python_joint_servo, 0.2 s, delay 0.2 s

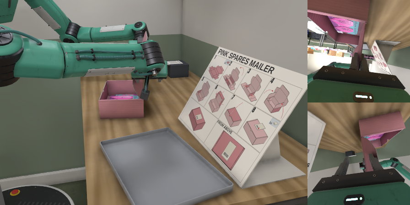R joints 52 28 -66 74 113 -57 -75, 640 -22 167, -7 84 -53, -100 -9 0, 64. L joints 22 36 -20 86 96 -78 -75, 593 233 166, 7 -85 -53, 100 8 1, 8. Torso joints 786. Base. Camera 697 -945 436, -4 93 -36, 100 4 0
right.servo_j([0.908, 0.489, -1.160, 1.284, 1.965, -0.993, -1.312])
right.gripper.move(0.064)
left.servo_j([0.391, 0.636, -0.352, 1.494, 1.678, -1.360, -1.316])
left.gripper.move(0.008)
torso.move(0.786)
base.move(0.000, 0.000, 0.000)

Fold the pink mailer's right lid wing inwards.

right.servo_j([0.893, 0.500, -1.179, 1.354, 1.941, -0.950, -1.267])
right.gripper.move(0.065)
left.servo_j([0.389, 0.635, -0.351, 1.495, 1.675, -1.352, -1.310])
left.gripper.move(0.005)
